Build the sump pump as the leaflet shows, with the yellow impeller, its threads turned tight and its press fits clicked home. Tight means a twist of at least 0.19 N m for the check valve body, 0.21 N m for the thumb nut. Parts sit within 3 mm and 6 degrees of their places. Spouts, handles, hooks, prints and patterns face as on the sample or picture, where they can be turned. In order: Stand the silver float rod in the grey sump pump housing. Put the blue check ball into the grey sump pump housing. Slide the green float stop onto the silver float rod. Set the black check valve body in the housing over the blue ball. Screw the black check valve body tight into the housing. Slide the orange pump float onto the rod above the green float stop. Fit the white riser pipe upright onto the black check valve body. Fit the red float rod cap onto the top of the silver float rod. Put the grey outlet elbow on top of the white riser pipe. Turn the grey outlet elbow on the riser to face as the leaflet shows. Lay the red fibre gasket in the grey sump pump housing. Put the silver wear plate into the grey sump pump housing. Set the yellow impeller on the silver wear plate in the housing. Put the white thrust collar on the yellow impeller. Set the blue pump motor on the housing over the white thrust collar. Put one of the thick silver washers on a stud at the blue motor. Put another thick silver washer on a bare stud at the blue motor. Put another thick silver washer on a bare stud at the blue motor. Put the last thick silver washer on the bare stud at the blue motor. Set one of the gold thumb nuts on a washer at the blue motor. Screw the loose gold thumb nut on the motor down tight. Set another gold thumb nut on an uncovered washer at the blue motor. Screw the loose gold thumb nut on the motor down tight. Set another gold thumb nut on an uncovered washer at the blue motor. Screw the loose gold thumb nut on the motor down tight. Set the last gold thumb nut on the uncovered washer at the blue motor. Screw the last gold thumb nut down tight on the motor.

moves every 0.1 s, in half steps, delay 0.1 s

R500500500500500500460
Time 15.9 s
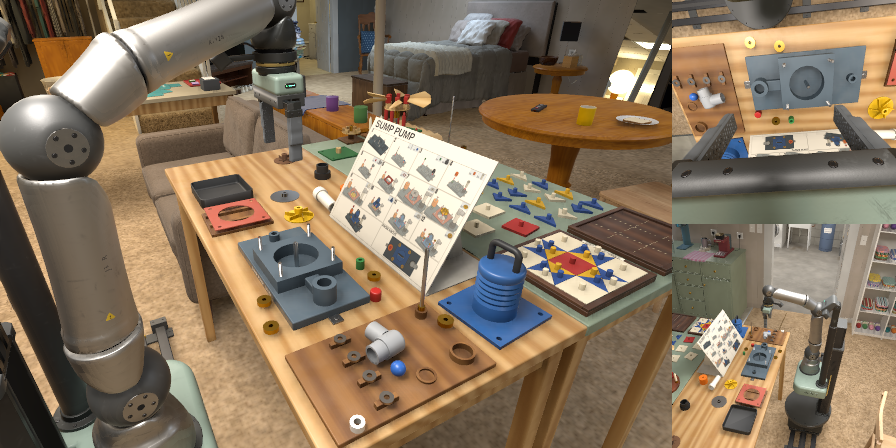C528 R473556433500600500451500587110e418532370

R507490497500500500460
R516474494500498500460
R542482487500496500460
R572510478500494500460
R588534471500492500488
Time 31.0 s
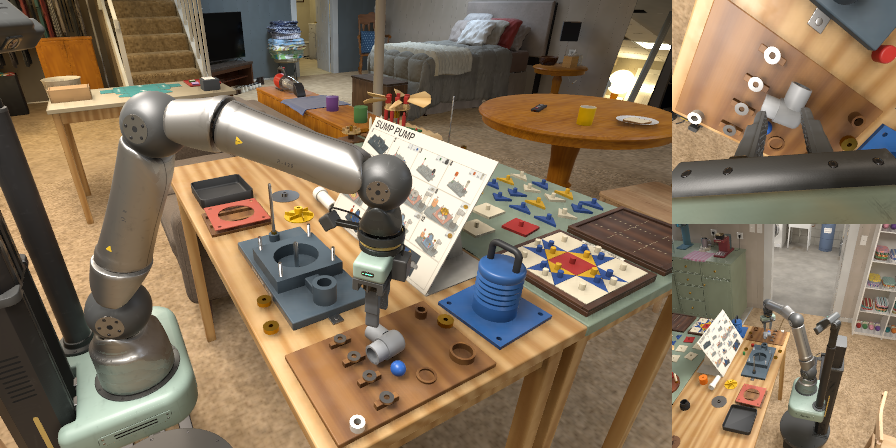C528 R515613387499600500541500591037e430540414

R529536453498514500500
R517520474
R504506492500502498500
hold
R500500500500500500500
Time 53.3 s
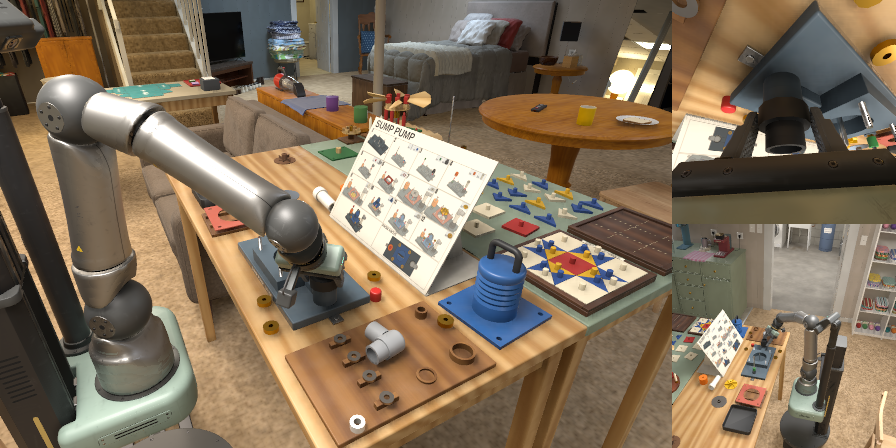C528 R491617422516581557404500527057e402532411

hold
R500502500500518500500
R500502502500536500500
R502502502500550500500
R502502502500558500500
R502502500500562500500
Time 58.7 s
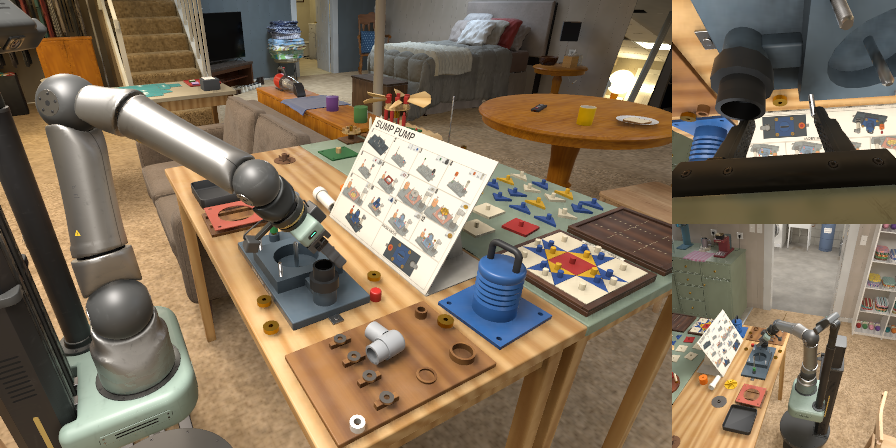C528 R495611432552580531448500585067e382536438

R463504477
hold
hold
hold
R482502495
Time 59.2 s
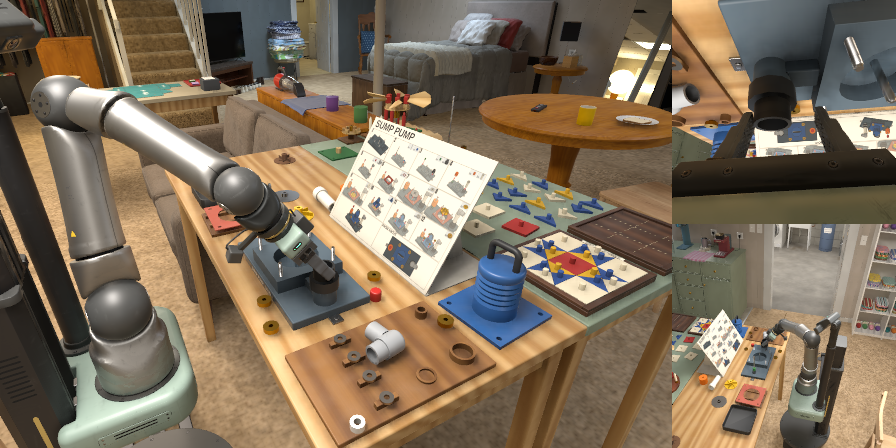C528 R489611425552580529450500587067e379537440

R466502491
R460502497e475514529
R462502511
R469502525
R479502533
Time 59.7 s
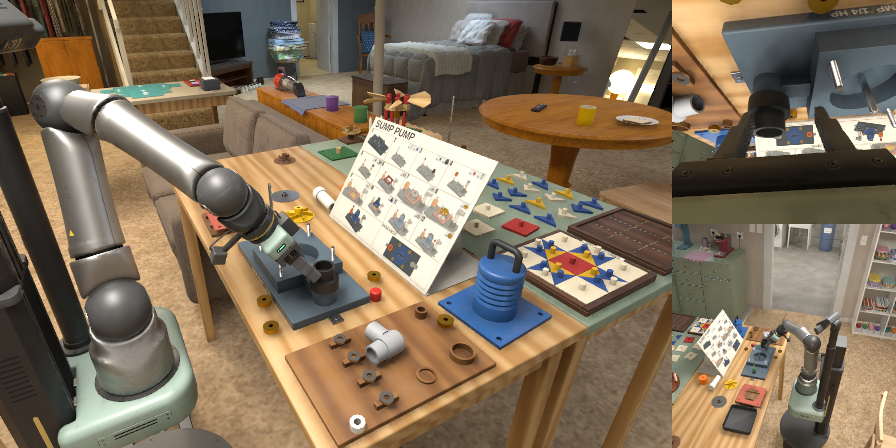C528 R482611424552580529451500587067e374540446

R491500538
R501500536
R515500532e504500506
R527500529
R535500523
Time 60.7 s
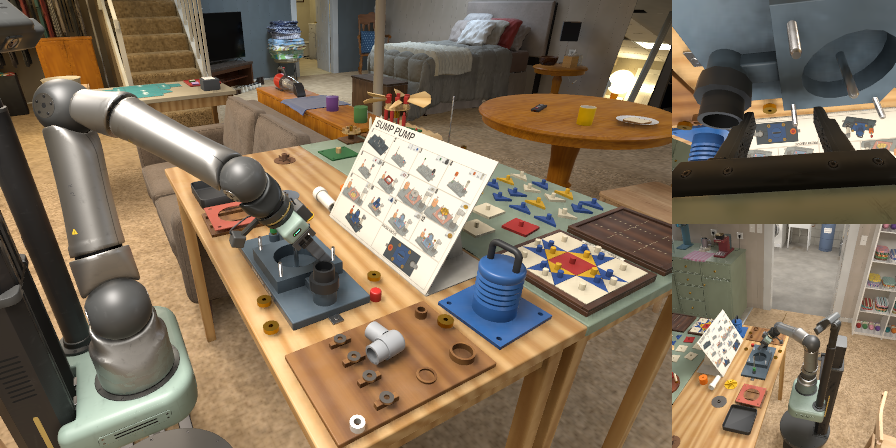C528 R488611438550581530450499587065e376539445

R518500449e525492483
R502502442
R482502445
R463504459
R461502477
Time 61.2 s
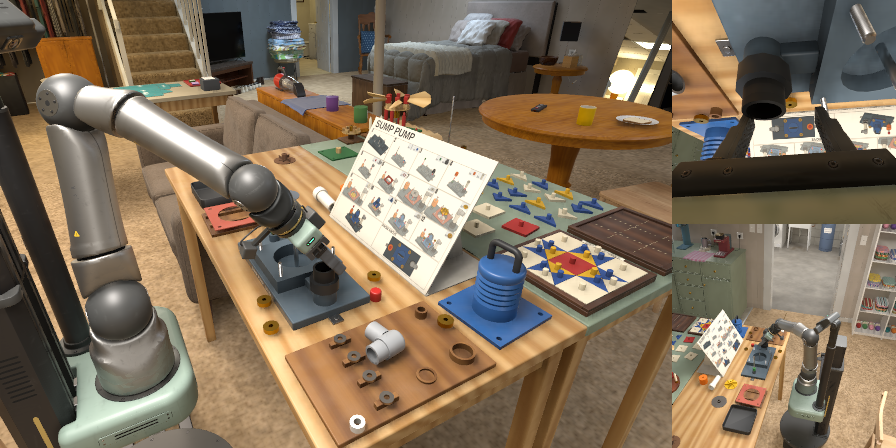C528 R493611428552580531449500586068e382536439

R467502481
R486502488
R508502494500498502500
R516500494500478502500e533484461
R512500496500456500500e544480437
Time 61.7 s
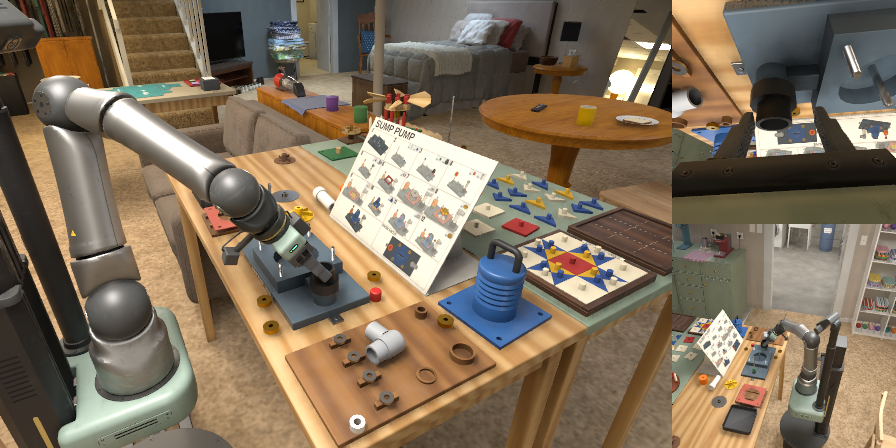C528 R488611424551581530449500586067e379537441

R508500496500444500500e550480423
R504500496500440500500
R504500494500442500500
R502500494500448500500
R500500496500468500500
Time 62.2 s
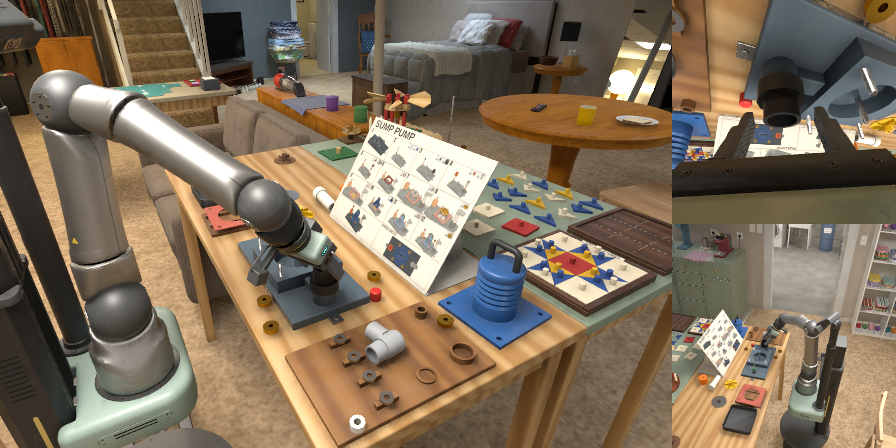C528 R491611422530581551414500551067e393532421

R500500498
hold
hold
R500500500500500500460
R500500500500500500460
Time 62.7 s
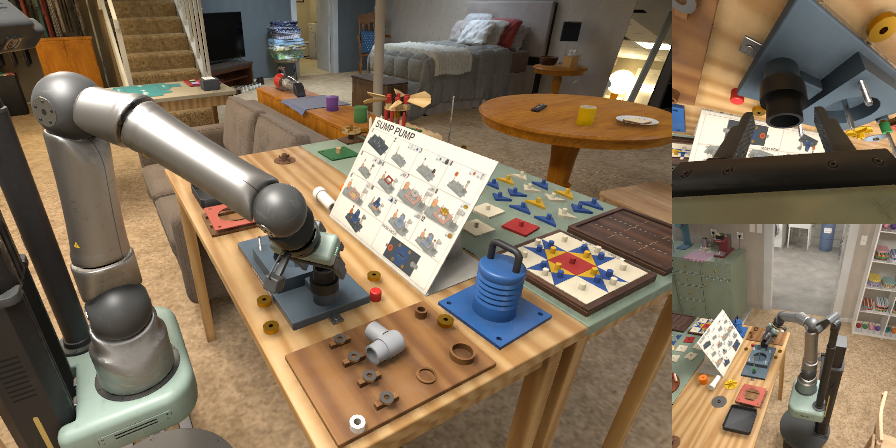C528 R491611422523581554408500539067e397532416

R500500500500500500460
R500500500500500500490
R500500500500500500490
R500500500500502500490
hold
R500500500500500500500
hold
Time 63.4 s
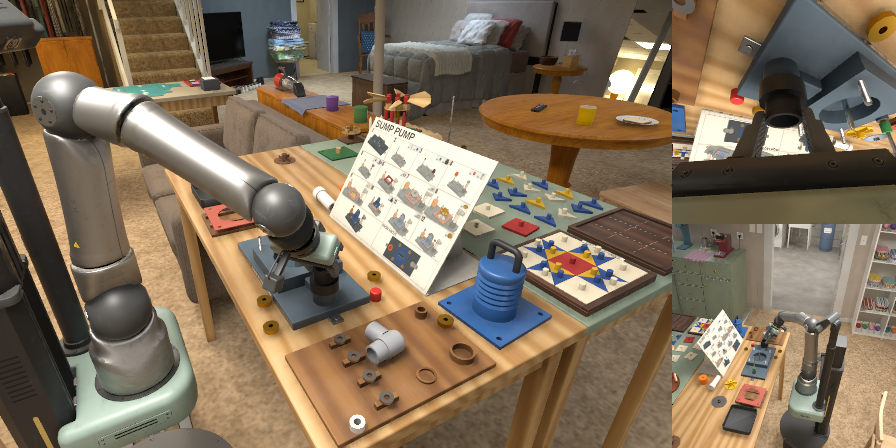C528 R491611422523581554408500539040e397532416

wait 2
R500500500500522500500
R500500500500546500500
R502500500500562500500e450508573
R502500500500568500500
R502500500500572500500
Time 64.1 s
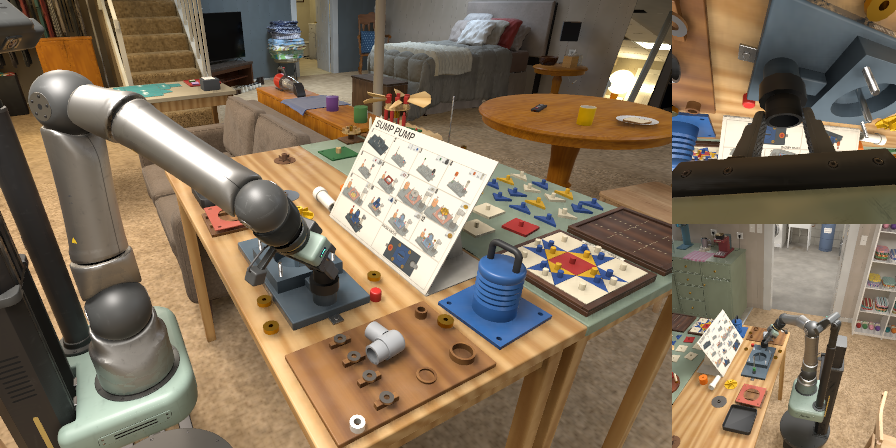C528 R491611422538580546423500564040e389533426

R500500500500572500500e451528595
R502500500500572502500
R502500500500574502500e473548611
R502500500500574500500
R500498500500572498500e500576632
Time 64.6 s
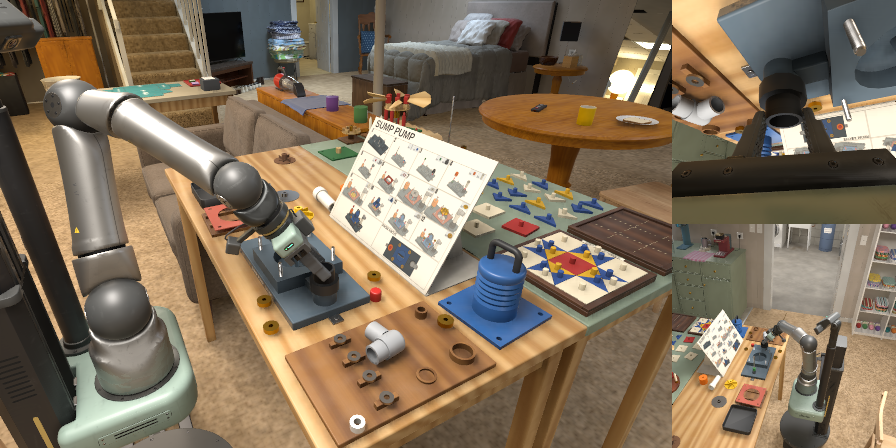C528 R491611422557581512481500598041e377541452

R496498500502570500500
R500498500500558500500
R498500500500534500500
hold
hold
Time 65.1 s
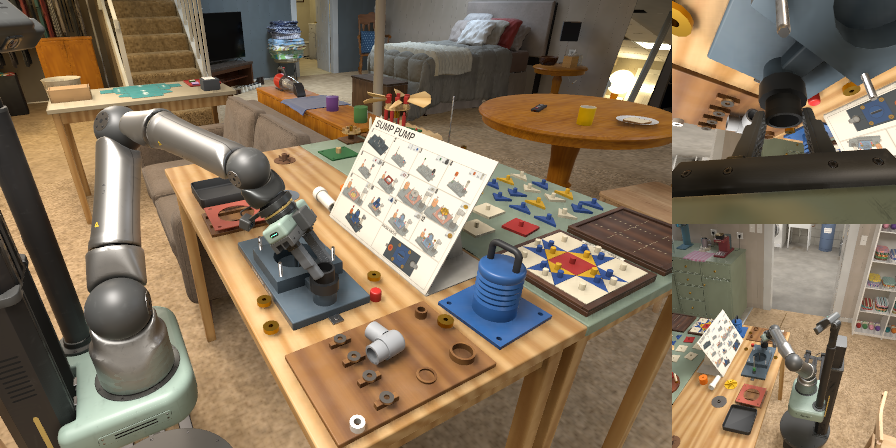C528 R491611422556581481531500595040e380558479

R500500500500514500500
R500500500500526500500e521544545
R500500500500532500500
R498500500502532500500
R498500502502524500500
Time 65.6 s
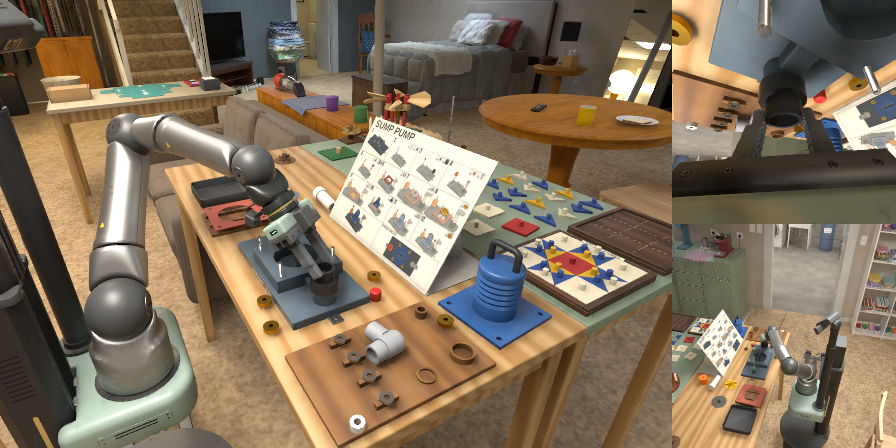C528 R491611422554580474542500591041e383564485

hold
hold
R500500500502506500510
hold
hold
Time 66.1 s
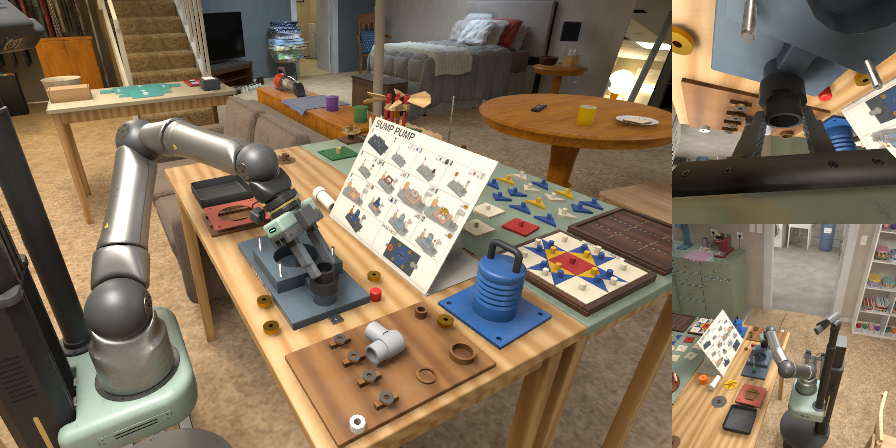C528 R491611422551581471550500587049e384567488

hold
hold
hold
R490476506500498502513
R477454517498496504500e478504501
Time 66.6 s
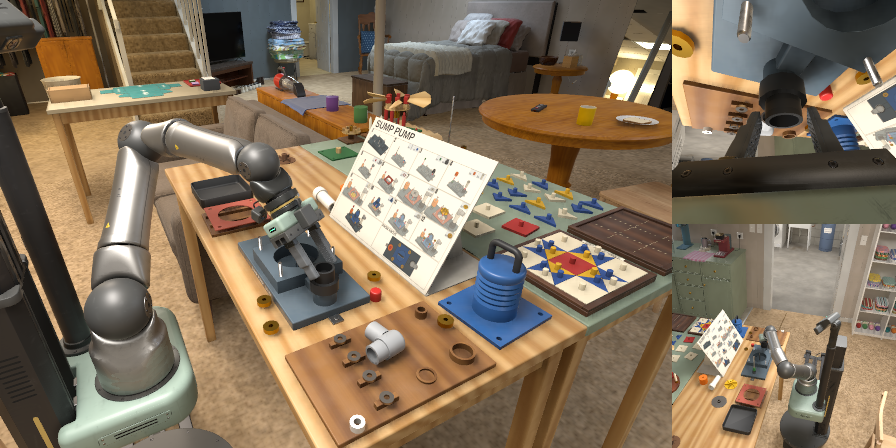C528 R491611422551581470552499585051e385568488

R457452543498490506500e454516507
R442462570498486508500e434528508
R439474586500484512500e430528504
R449484597500482514500e438524500
R457492605500480514500e448520498
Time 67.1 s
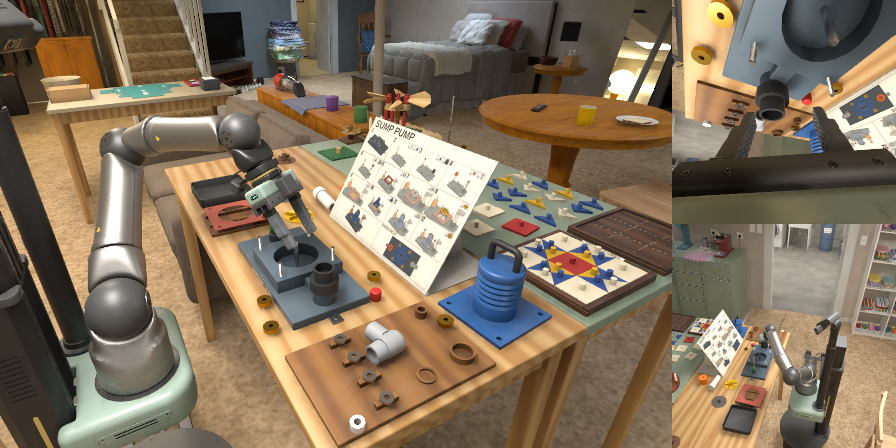C528 R479601436548584474543504590064e371573489

R465498611500478514500e456514497
R475504611500476514500e468506493
R483506614500476514500e480500491
R491508614500474514500e492496494
R495512614502474514500e504492496
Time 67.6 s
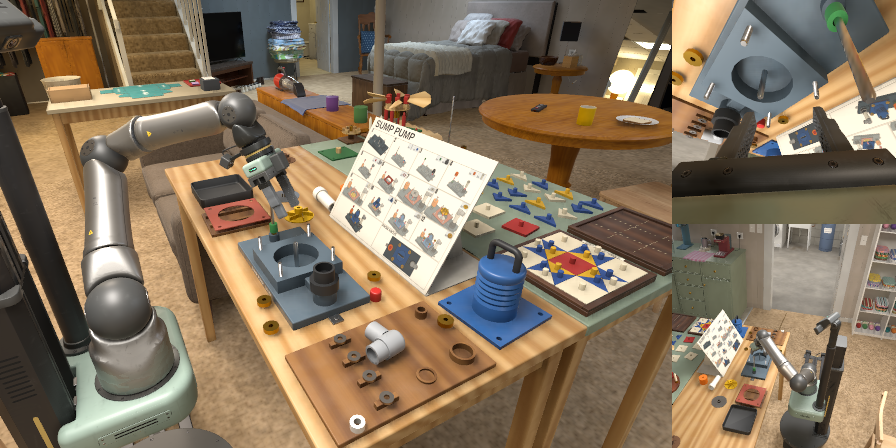C528 R470600466542589482522509597064e361577488

R503514614502472514500e514488498
R509514612502472512500e526486501
R517516613504472512500e536486503
R521518611504472512500e546488507
R529520609504472510500e556492510
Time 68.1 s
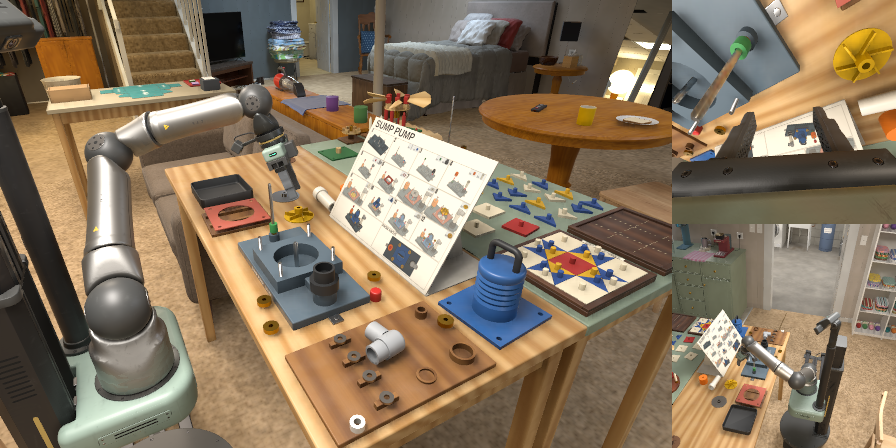C528 R471604497534594492496510599064e366574489

R535520607504472510500e566496514
R543520605506474510500e576502516
R549522599506476508500
R555524596506476508500
R563524592506476506500
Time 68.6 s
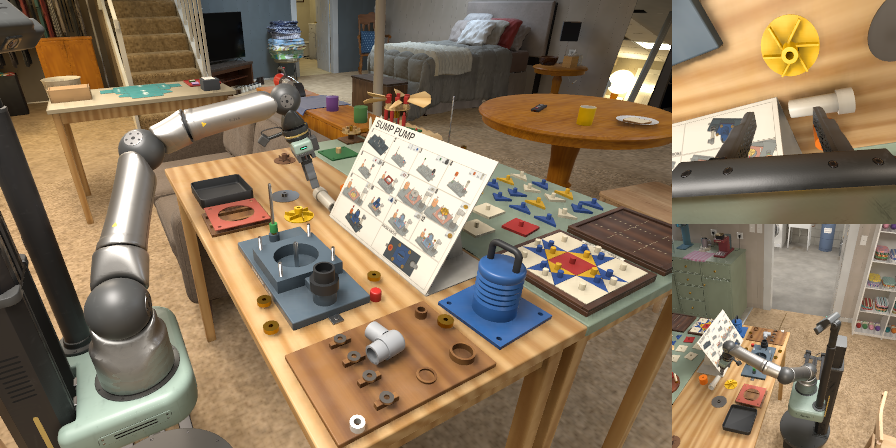C528 R481609526525597501471506595064e384575493

R574526584506478504500
R578528576506480504500
R574526554506484504500
R561522532504488502500
R538512515
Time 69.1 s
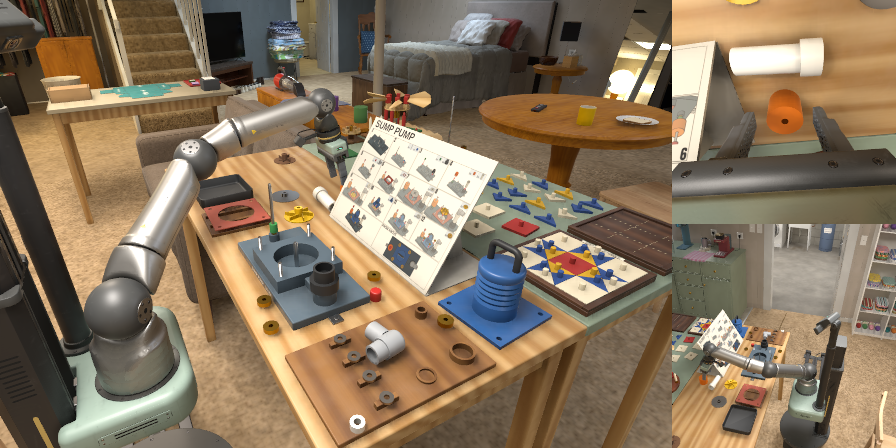C528 R499616547519598509453501588064e414582495

R516504504502498500500
hold
hold
R502516500
R502534502
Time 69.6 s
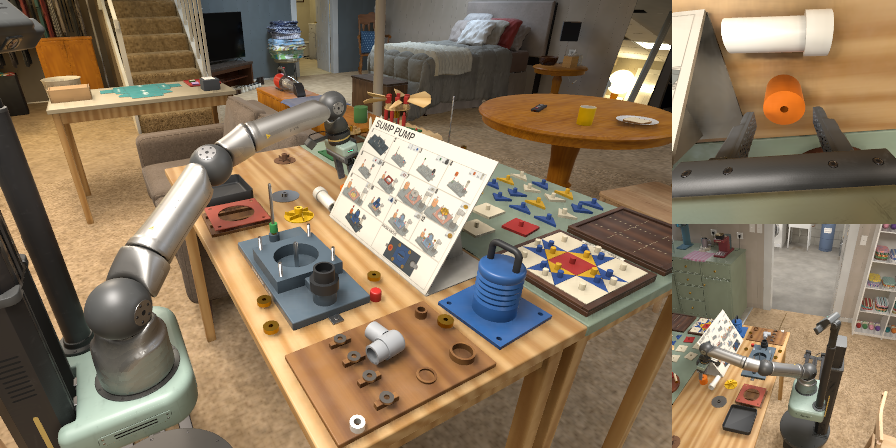C528 R503618549518598510450500587064e421584494

R502538502
R502532500
R502520500
hold
hold
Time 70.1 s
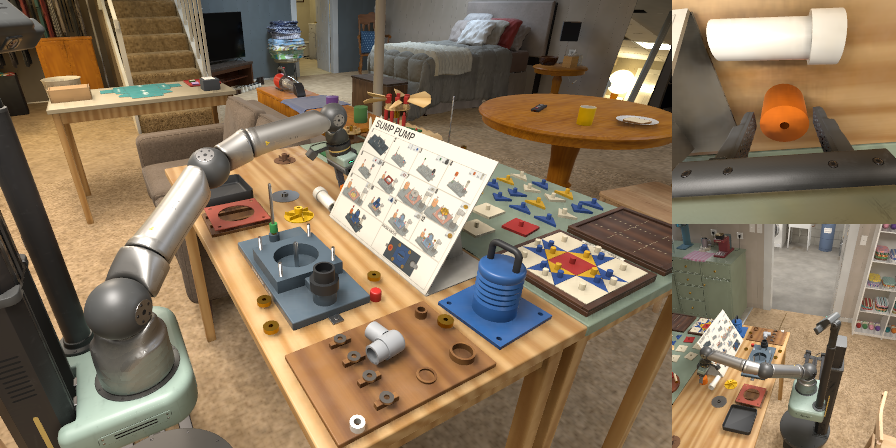C528 R504626549518598510450500587064e418587496

hold
R500498500500500500481
hold
R500500500
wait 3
R492476500
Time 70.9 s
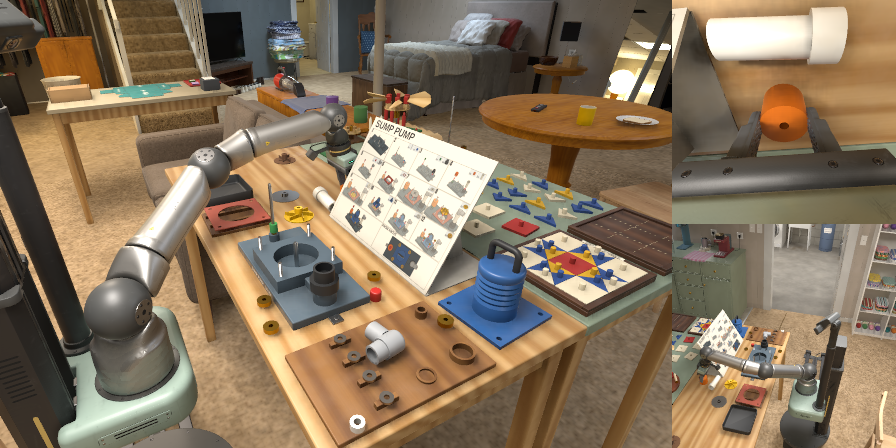C528 R504626549518598510450500587048e419587496

R482450497500496500500
R460434487500492500500
R443430476500490502500
R431430464500486500500
R431438454500484500500
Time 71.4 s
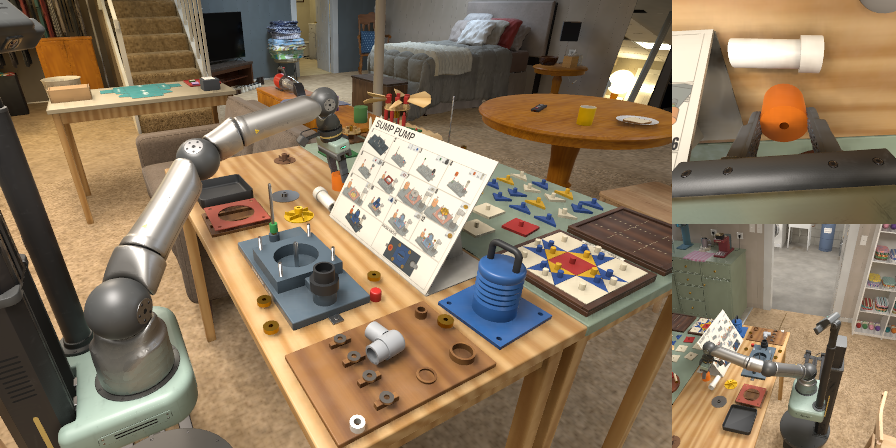C528 R496613547517598512446500584048e412579493

R430442444498484502500e421450476
R434446436498484502500e425454470
R436450432498482500500
R438450428498482500500
R442454424498482500500
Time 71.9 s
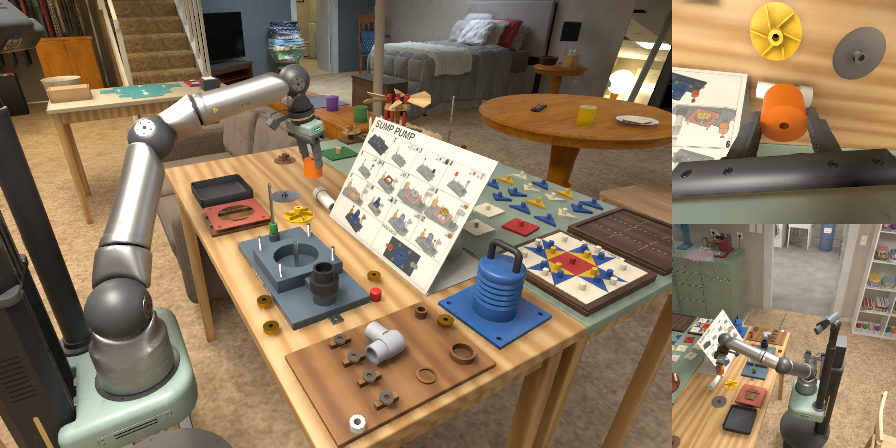C528 R477597531515598514433500574048e390564485

R446458420500482500500
R450460416500482500500e446458442
R455462413498482500500e450464442
R459464409498484500500e456468441
R465466405498486500500e460472441
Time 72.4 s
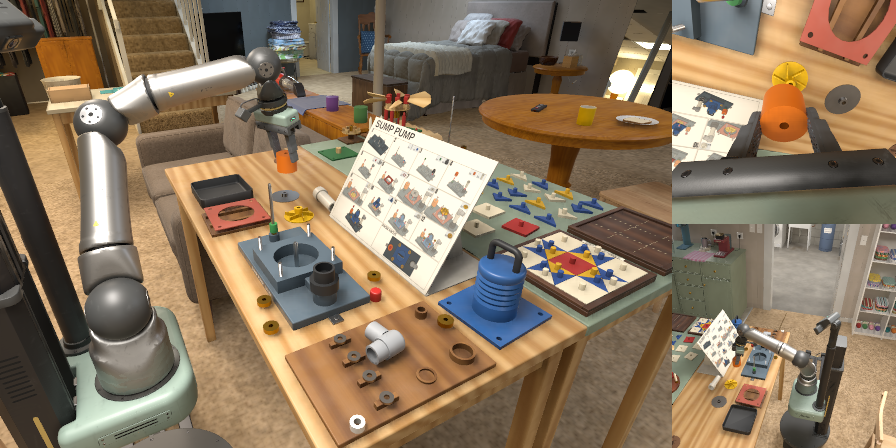C528 R463586509513598517421500562048e373552469

R475472401498486500500e468476445
R483480403500486500500e475482453
R494496424500490500500e485488470
R504506448e494492484
R507506472498498500500e500496494
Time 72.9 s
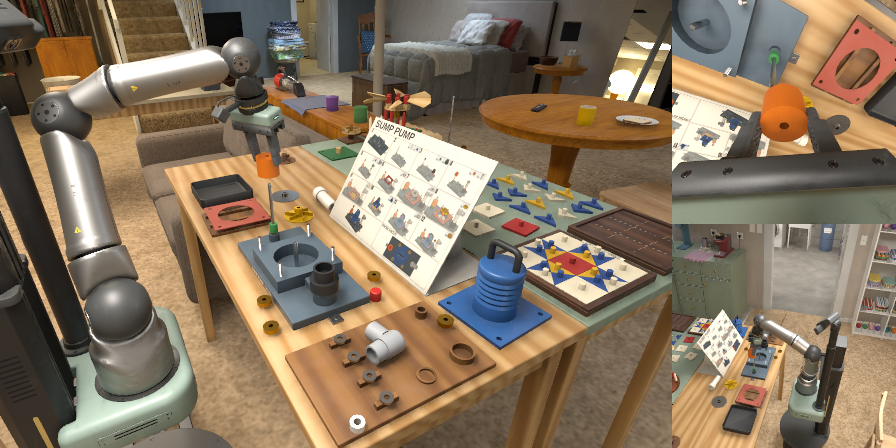C528 R457580484511598519414499551048e365546455

R502502490
hold
hold
R500510502
R500522502
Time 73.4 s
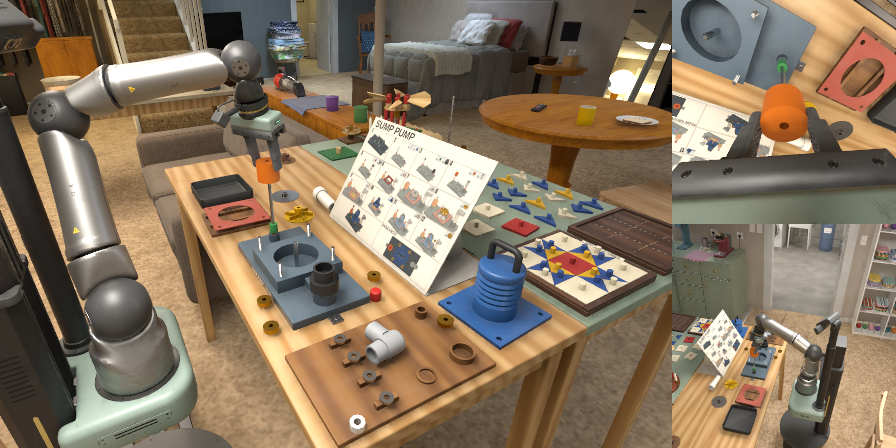C528 R457581481510598518414500550048e365545455

R500534500
R502546500e490508510
R500564500e488512514
R500576500e488510512
R500578500e492508508
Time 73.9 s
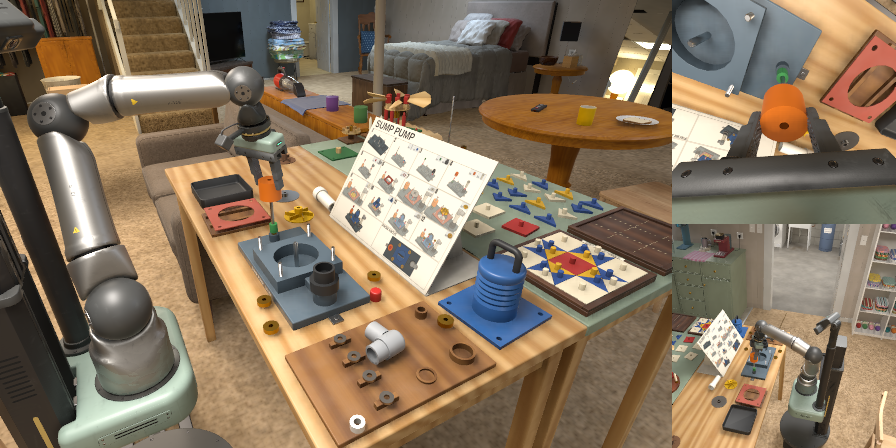C528 R457594481510598518414500550048e363547456

R500572500e494506508
R500552500e496506506
R500534500e498502504
R500516500
hold
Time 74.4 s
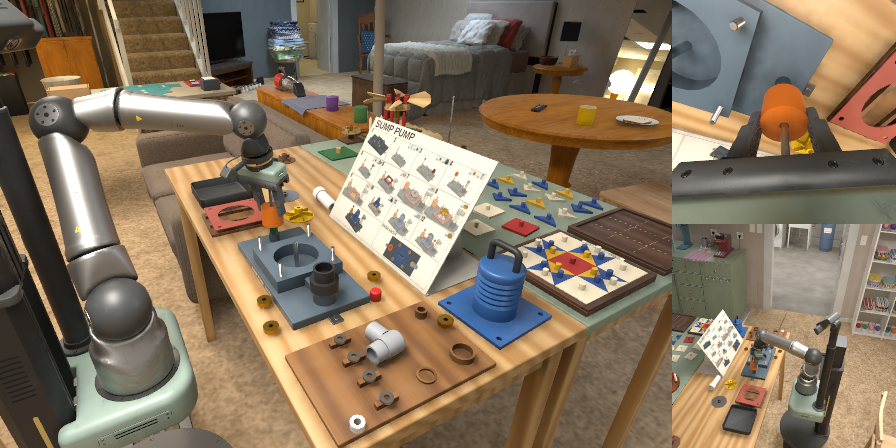C528 R457609481510598518414500551048e362549458

hold
R500500500500500500513
hold
hold
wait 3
R504478508500508500500
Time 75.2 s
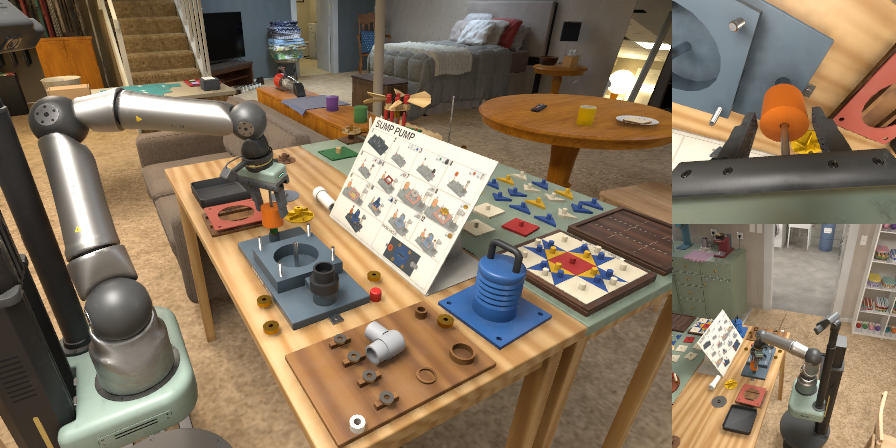C528 R457609481510598518414500551061e362548458

R511458520500520500500
R523462545498538502500e517524547
R532476567498556502500e526538573
R536490573500564502500e528546577
R534496567502564500500e528550573
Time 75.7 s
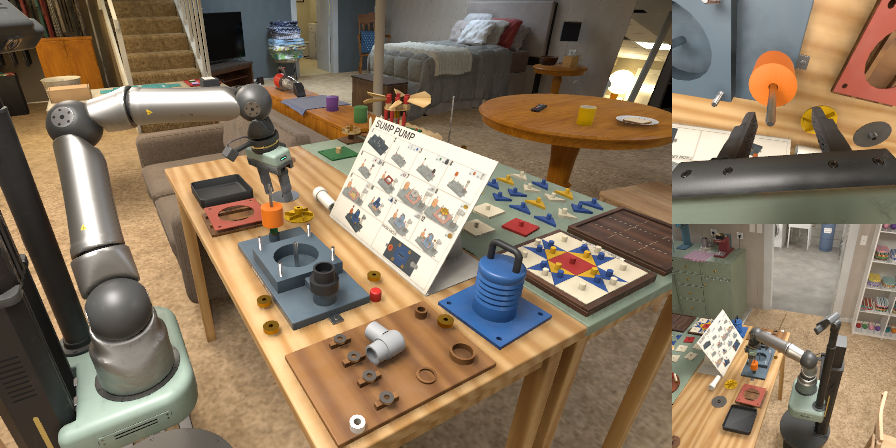C528 R462602490514598514431500573061e365553468

R532500565502564498500e528554569
R530502561504564498500e528554563
R528506557504564496500e530554557
R528508555504564496500e531554551
R528508557506564494500e533554547
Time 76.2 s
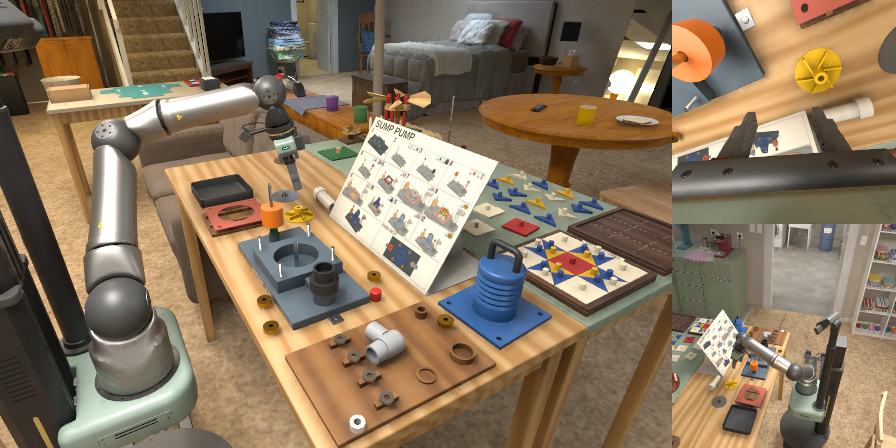C528 R471602507521598504486499599061e373568486

R528510555508564492500e535550541
R526514555508564492500e535550537
R528516557508564490500e539550533
R530520557508562488500e541552531
R530526557510562488500e539536521
